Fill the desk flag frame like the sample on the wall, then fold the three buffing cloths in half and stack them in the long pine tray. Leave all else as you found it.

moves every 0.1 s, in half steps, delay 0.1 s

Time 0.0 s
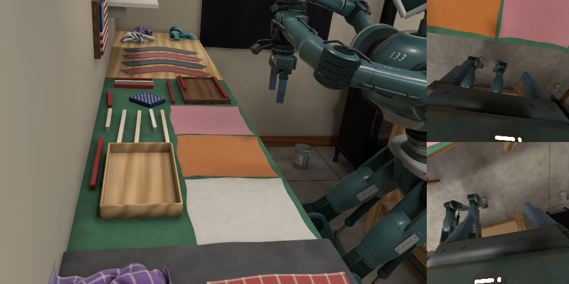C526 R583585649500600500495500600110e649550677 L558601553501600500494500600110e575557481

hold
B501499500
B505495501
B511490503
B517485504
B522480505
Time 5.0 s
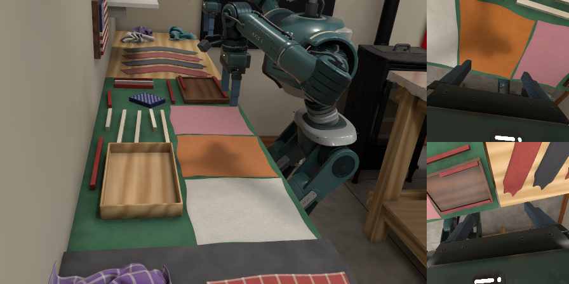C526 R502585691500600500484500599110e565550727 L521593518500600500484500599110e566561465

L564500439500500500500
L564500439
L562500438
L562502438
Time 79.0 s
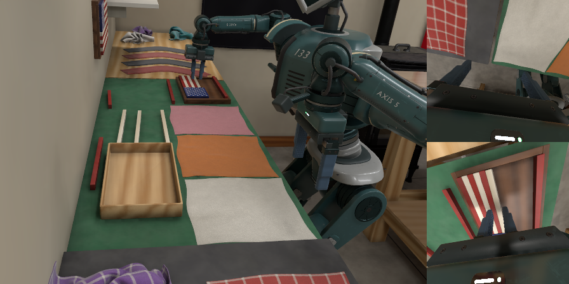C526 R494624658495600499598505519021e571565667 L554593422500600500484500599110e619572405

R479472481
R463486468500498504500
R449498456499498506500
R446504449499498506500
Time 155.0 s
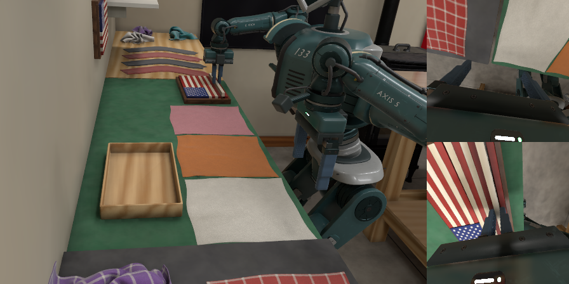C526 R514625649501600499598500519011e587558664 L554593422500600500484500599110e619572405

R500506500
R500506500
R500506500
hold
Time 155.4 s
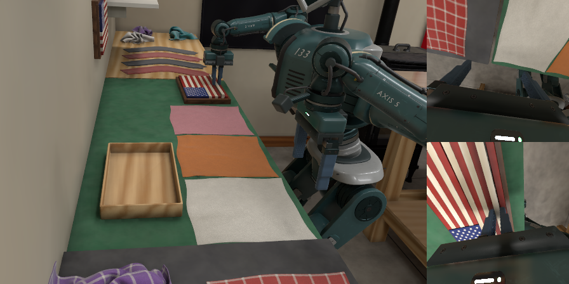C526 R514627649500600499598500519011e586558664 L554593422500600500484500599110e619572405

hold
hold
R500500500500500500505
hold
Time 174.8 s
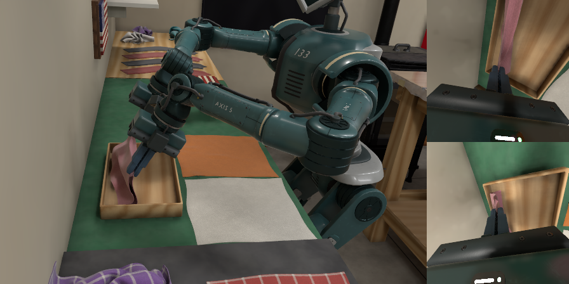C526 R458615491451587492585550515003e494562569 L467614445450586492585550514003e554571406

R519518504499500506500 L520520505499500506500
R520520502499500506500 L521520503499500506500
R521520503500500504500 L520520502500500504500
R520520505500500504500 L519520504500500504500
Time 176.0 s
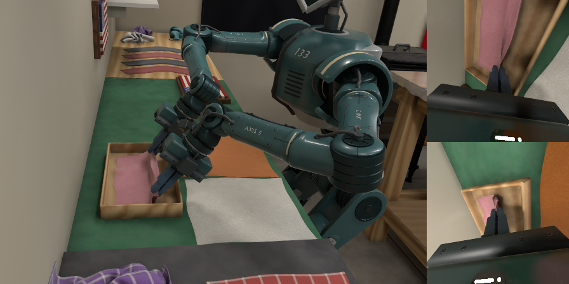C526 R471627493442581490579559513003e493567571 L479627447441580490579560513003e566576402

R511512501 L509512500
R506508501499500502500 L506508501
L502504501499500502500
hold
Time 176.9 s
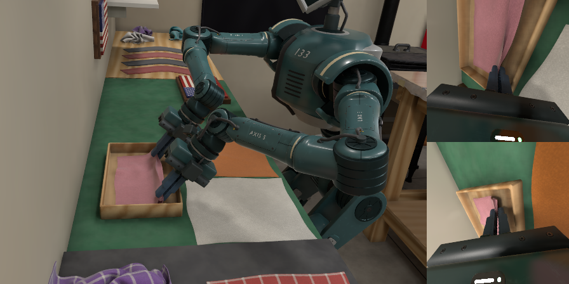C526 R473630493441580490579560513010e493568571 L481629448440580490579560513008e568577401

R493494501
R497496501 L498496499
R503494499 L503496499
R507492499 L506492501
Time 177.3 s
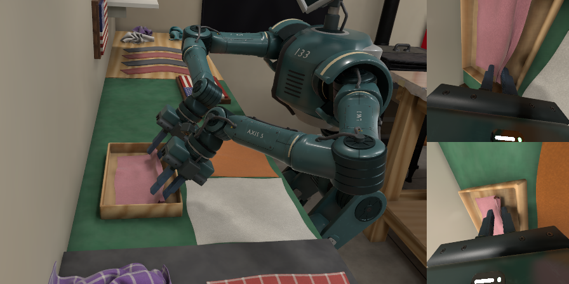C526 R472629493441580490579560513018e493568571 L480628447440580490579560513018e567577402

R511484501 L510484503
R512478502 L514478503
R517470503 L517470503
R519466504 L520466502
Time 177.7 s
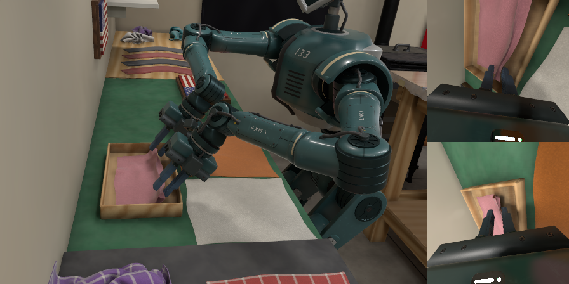C526 R474625493441580490579560513018e493566571 L482625448440580490578561513018e568576401

R519464504 L517464503
R515464502 L517466503
R512472502 L511472501
R509480500 L508480502
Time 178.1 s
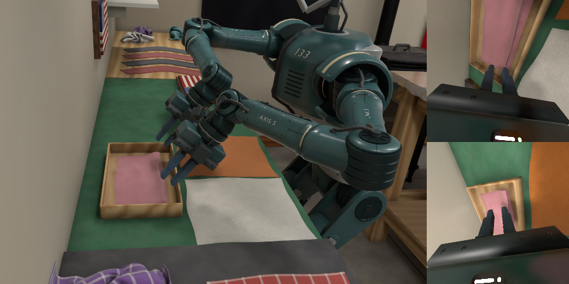C526 R477618494441580490579560513018e493562572 L485618448440580490578561513018e571574400

R504490500 L503490502
hold
R500500500
L500500500
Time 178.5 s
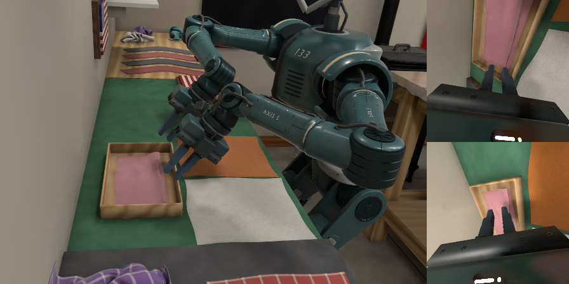C526 R478615494441580490579560513018e494560572 L486615449440580490579560513018e572573400

R502500501
R506498506500500496500 L507498504500500496500
R512496511502500492505 L515496511502500492505
R525492521503500486500 L526490524503500486500e485486503
R539488533503500479508 L537488532503500479505
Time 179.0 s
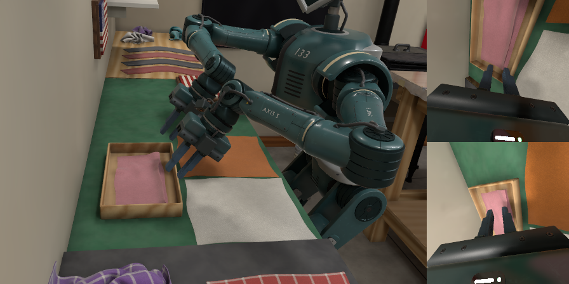C526 R480615496444582491581557514023e493560573 L489614450444582491581557514023e571573400

R549486543503500474500 L547486543504500472500
R555488549505498471504 L553488548505500471504
R556494552506500469500 L556492552505500471500
R555500554505500471500 L554500555505500471500
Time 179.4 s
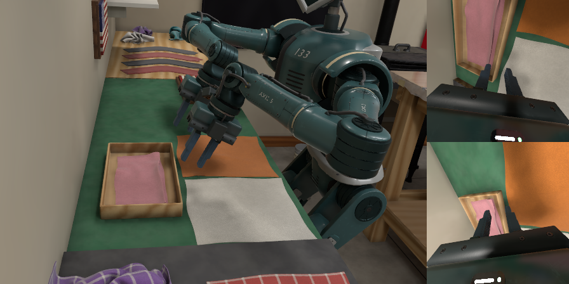C526 R491612505461592493590540516031e492559580 L499612459460592493590540515031e565570402

R552510559505500475500 L550510558506500473500
R551518561504500477505 L546516560504500477505
R548520561504500477500 L545520562504500477500
R547522563505500475500 L545522562504500477500e444502526
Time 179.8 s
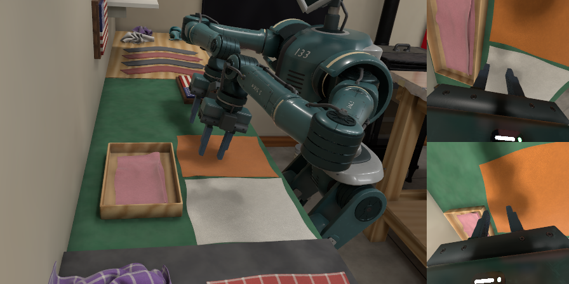C526 R502614518478597496596523516036e491562590 L509614471478597496596523516036e555569405

R547524563506500478500 L545524562504500477500
R546524560506500478504 L546524560503500479504
R541530553505500480500 L539532554505500480500
R534538542503500483500 L531538543504500484500
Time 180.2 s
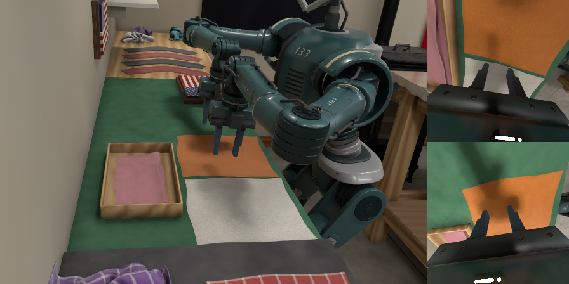C526 R512619531494600499598506517040e492567601 L519619484494600498598506516040e544570412

R520548525501500489500 L518546526503500490500e481522517
R508552511 L508550511e494520506
R501542503 L502542501
R500526500 L501526498
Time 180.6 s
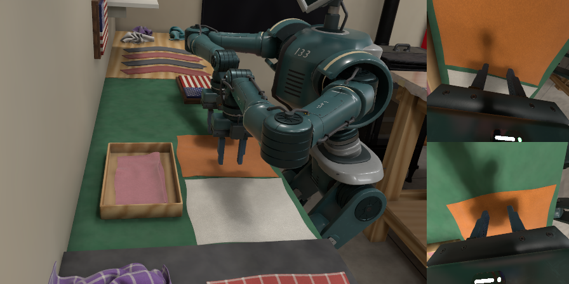C526 R516629535501600500599499517040e493574607 L522629489500600500599500516040e539575416

L500512500
R498504499
hold
R500500500
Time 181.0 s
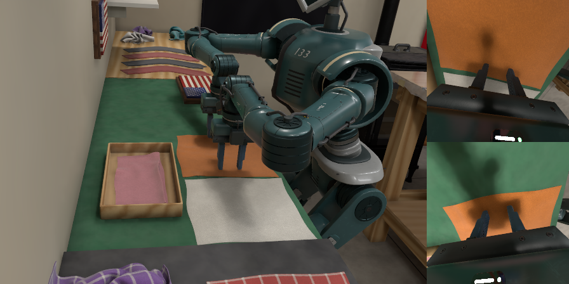C526 R516631535500600500599500517040e493575607 L522631489500600500599500516040e539576416

R502500501
R503504502 L500504500
R504508500 L500508500
R503508499 L500508500
R503506499 L500506500
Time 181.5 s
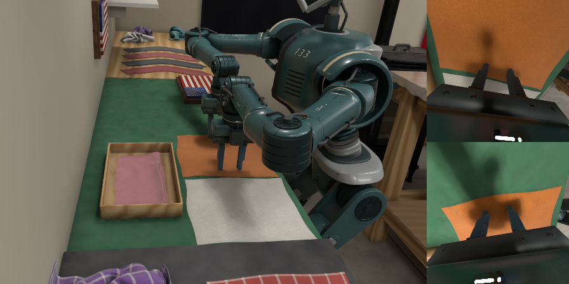C526 R516632536500600500599500517040e493576607 L522632489500600500599500516040e539577416

R500506500 L500506500
R500506500 L500506500
R500506500 L500506500
R500506500 L500506500
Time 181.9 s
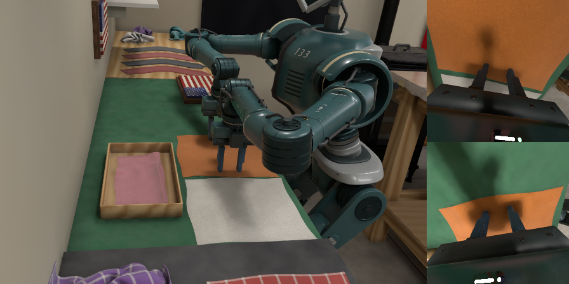C526 R516633535501600500599499517040e494577607 L523633489500600500599500516040e539578416

R500506500
L500506500
R500506500
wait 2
L500506500501500498500
R500504500
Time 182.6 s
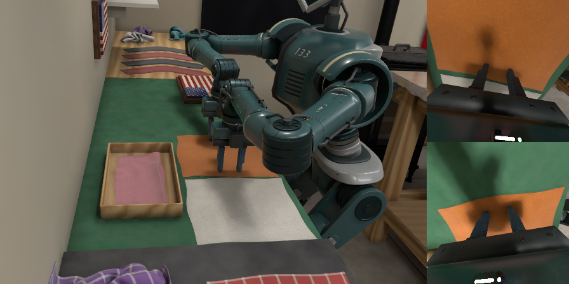C526 R517634535501600500599500517040e494577607 L523633489500600500599500516040e539578416

hold
L500504500
R500504500500500500493 L500504500498500499494
hold
hold
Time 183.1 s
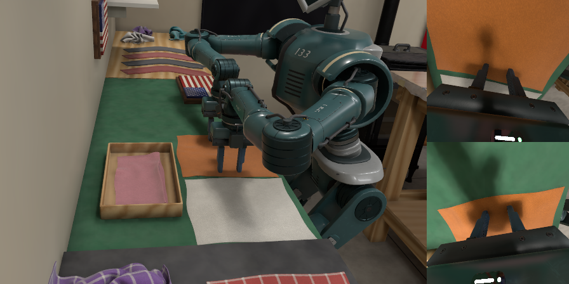C526 R517634535501600500599499517040e494577607 L523633489501600500599499516039e539578416

R497506501 L500506500501500498500
R497506501500500500495 L500506500501500498494
hold
L503506499
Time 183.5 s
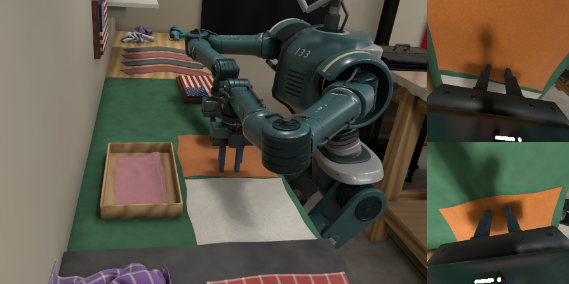C526 R517634535501600500599499517030e494577607 L522633489501600500599499516029e539578416

R500504500
R500504500502500501494 L503506499501500498495
hold
R497506501
hold
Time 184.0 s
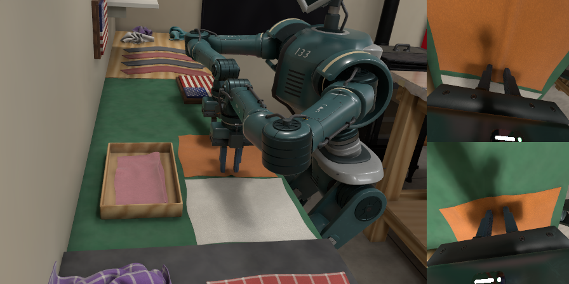C526 R517634535500600500599500517024e493577607 L522633489501600500599499516025e539578416

R497504501500502500495 L503506499500500500494
hold
hold
R499506502 L500506500499500497500
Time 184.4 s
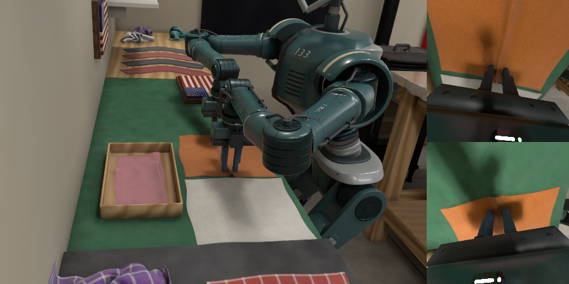C526 R517634535501600500599499516020e494577607 L523633489500600500599500516019e539578416

R499506502500500500494 L500506500499500497495
hold
R497504501
hold
R497504501502500501495 L503506499500500500494
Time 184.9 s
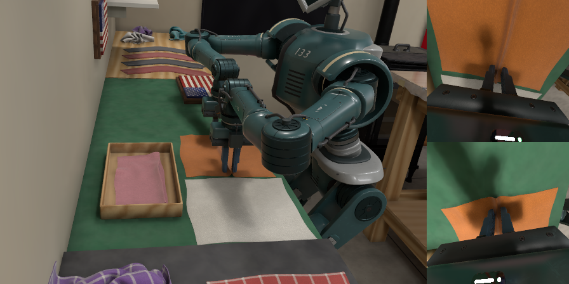C526 R517634535501600499599499517014e494577607 L522633489501600500599499516015e539578416

R500506500
R500506500
R500500500 L500500500500500500500
hold
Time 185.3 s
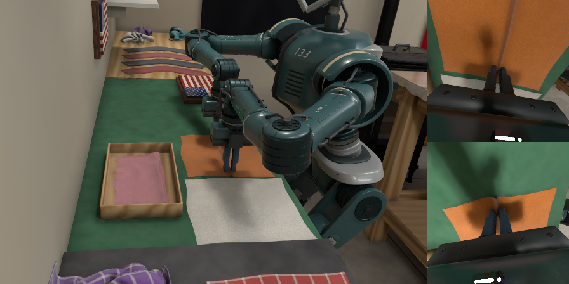C526 R517634535500600500599500517009e494577607 L522633489500600500599500516009e539578416

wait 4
R500502500 L500502500
R498506499 L500506500
L500508500
R500508500500500500503 L500508500500500500503
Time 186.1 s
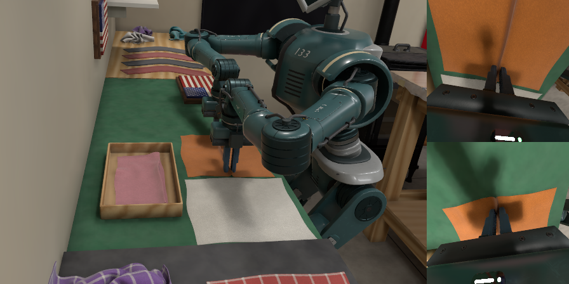C526 R517634535500600500599500517009e493577607 L522633489500600500599500516008e539578416

R500506500500500500497 L500506500501500498497
hold
hold
R498504499500500500495 L500504500500500500500
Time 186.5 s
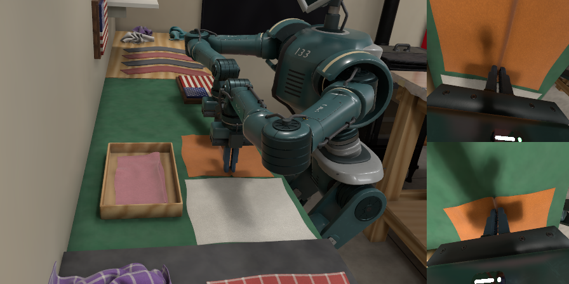C526 R517634535500600500599500517003e493577607 L522633489500600500599500516002e539578416

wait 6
L500506500
hold
hold
L500504500
R500506500
hold
R500504500
hold
hold
hold
hold
L500506500
hold
L500504500
hold
R500506500
hold
R500504500
hold
L500506500
hold
L500504500
hold
hold
hold
hold
R500506500
hold
R500504500
L500506500
hold
L500504500
hold
hold
hold
hold
R500506500
hold
R500504500 L500506500
hold
hold
L500504500
hold
hold
hold
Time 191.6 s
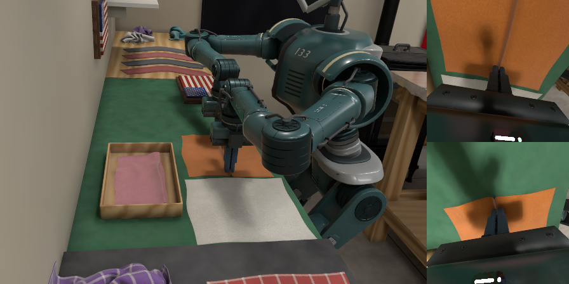C526 R517634535500600500599500517002e493577607 L522633489500600500599500516002e539578416

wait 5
L500504500500500500497
hold
hold
hold
hold
R500500500 L500500500
R500494500 L500494500
R500482500 L500482500
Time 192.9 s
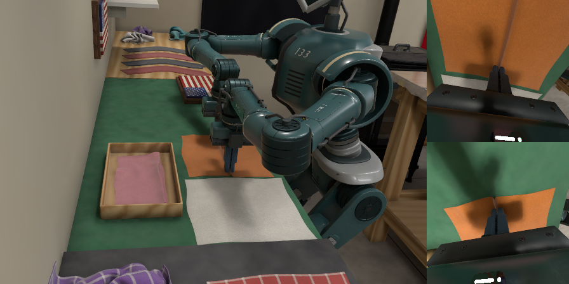C526 R516634535500600500599500517002e493577607 L522633489500600500599500516002e539578416

R500470500 L500468500
R500456500 L502456501
R500448500 L502448501
R500438500 L500440500
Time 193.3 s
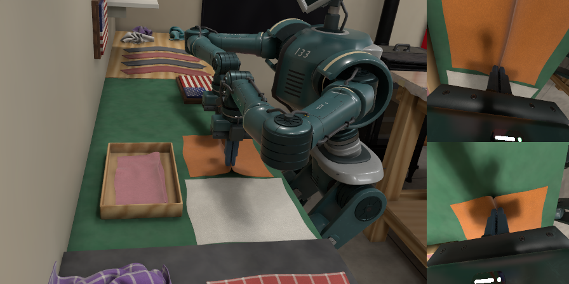C526 R516628535500600500599500517002e493574607 L522627489500600500599500516002e539575416

R502434501 L500436500
R500434500 L498434499
R498434499 L498434499
R496438495 L496438495
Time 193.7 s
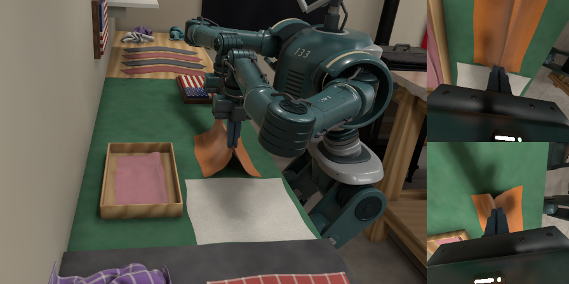C526 R516614535500600500599500517002e493567606 L522614489500600500599500516002e538568416

R491444492 L491444492500498500500
R481452485499500502500 L481452485499498502500
R473456478500500504500e503454490 L475458479500500504500
R465464473498500508500e507446488 L467464472498500508500
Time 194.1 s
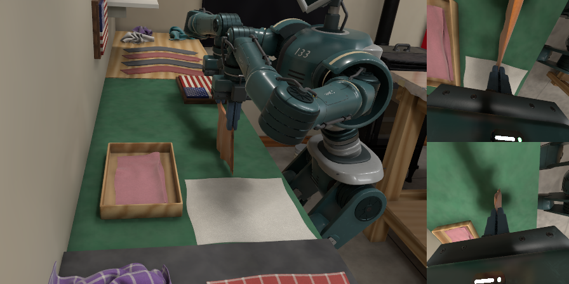C526 R514602534500600500599500516002e493560604 L520601487500600500599500517002e539563416

R459470468499500511500e505460480 L462470470499500511500
R452476464499500511500e501478473 L455478466499500511500e519490486
R448480462499500511500 L451482461499500511500
R447482459499500511500 L452482459499500511500
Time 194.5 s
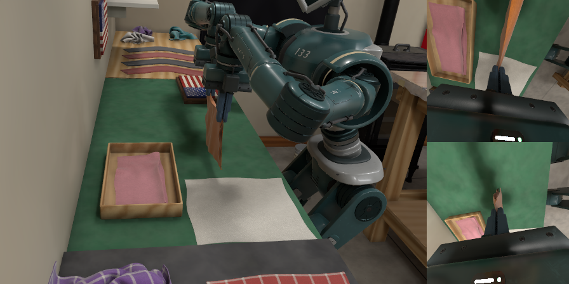C526 R505595527493600499598507516002e494552600 L512595481493600499598507516002e542560414

R447484459497500510500 L452484459496500511500
R446484461497500510500 L449486460496500511500
R446488461498500512500 L447488459499500511500
R446490458498500512500 L447490459499500511500
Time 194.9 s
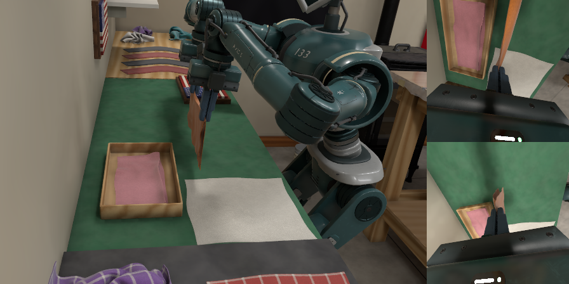C526 R494592518486599498598514516002e494549593 L502591472486599497598514516002e545560412

R446492458498500512500 L447492459498500512500
R445494460498500512500 L445496460498498512500
R445498460498500512500 L446498458498498512500
R443500459498500512500 L444500457498500512500
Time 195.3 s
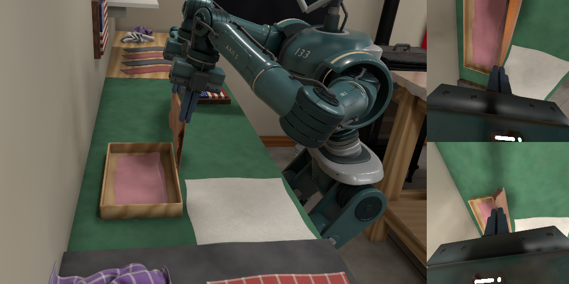C526 R482590510478597497596522516002e494548585 L490590464478598496596522516002e547561411

R443500459499500511500 L443500459498500512500e504502497
R445500460499500511500 L443498459498500512500e504500497
R445500460496500511500 L446498458498500512500e500502500
R445502460496500511500 L445500460498500512500e496502503
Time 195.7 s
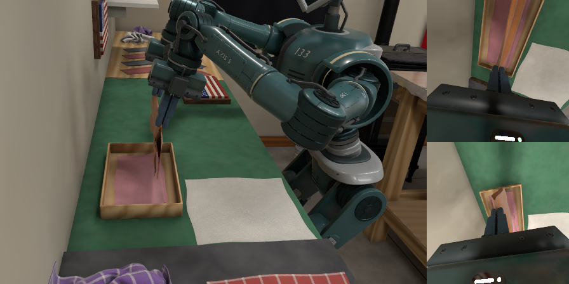C526 R470590501471595496594530516002e495548577 L478590455470595495594530516002e547562410

R443506463498500512500 L443504463498500512500
R442514468498500512500 L441510467497500510500
R442520472497500510500 L443520470497500510500
R448526478498500508500 L449526476498500508500
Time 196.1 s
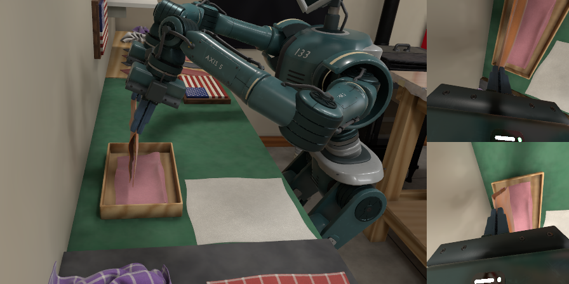C526 R458591493463593494591538515002e497550568 L466591447463593494592537515002e546563411

R457530483499500506500 L457528483498500508500
R471530491500500504500 L471528491
R483530497 L485530494
R494524499 L495522497
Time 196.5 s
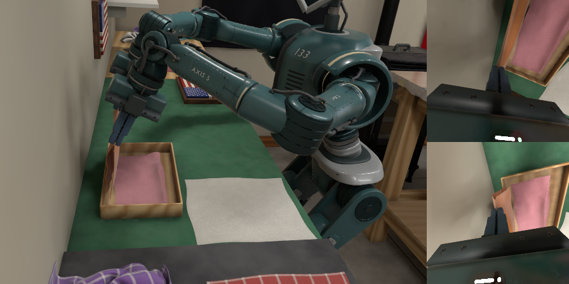C526 R449597489459591493590542515002e498553563 L457597443459591493590542515002e543566412

R498516499 L498514499
L500506500
hold
L500500500
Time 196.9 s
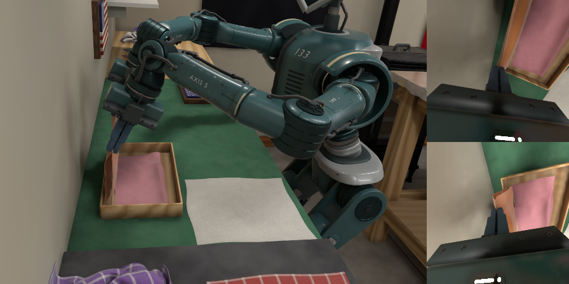C526 R448600489459591493590542515002e497555563 L456600443459591493590542515002e543567412

hold
hold
hold
hold
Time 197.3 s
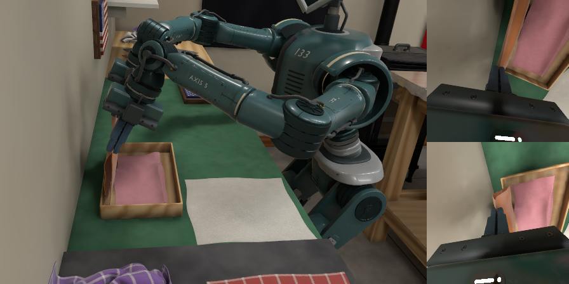C526 R448600489459591493590542515002e497555563 L456600443459591493590542515002e543567412

hold
hold
hold
hold
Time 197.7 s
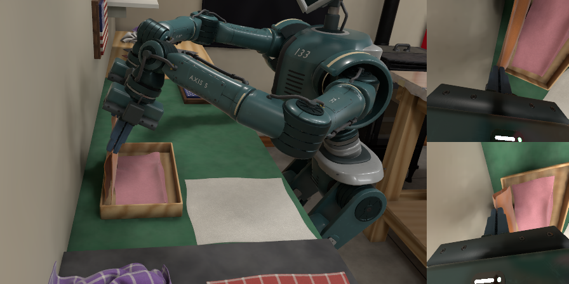C526 R448600489459591493590542515002e497555563 L456600443459591493590542515002e543567412

hold
hold
hold
hold
R500502500 L500504500
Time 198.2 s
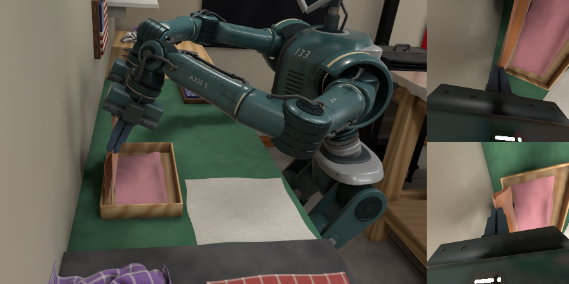C526 R448600489459591493590542515002e497555563 L456600443459591493590542515002e543567412

R502506501 L503506499
R504512500499500502500 L504512500501500503500
R508516502500500504500 L507518499
R511520504500500504500 L512522502501500503500
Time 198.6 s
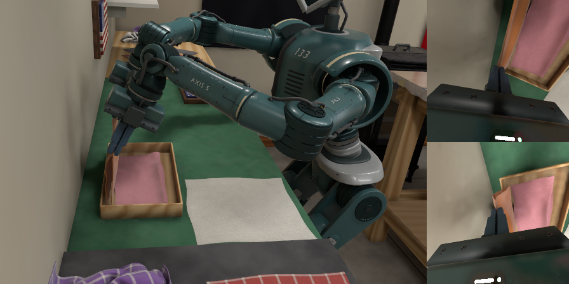C526 R449602489458590493589543515002e497556563 L457602443458590493589543515002e544568412

R516520504 L516522504
R519518504499500502500 L520518502498500503500
R521516503 L521516503
R520516505501500503500 L523516504501500503500
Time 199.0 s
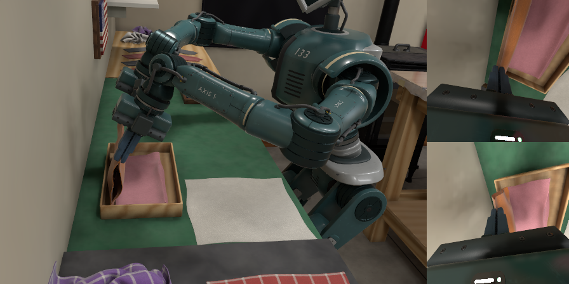C526 R452606490456590492588544515002e496557566 L460606444456589493588545515002e547570410

R520516505501500503500 L521516503501500503500
R521518503500500504500 L521518503
R521518503 L523518504499500502500
R520518505501500503500 L523518504500500504500
